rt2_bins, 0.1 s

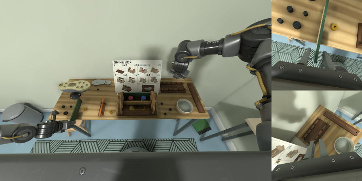R 637 -321 1044, 38 -32 -87, -64 -77 0, 16. L 367 481 845, 47 1 -88, 2 -100 0, 40. Base. Camera 123 0 1564, 60 -1 -80, -1 -100 0

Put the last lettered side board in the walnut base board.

0 128 128 128 128 128 128 218 138 129 129 128 141 128 161 128 128 128
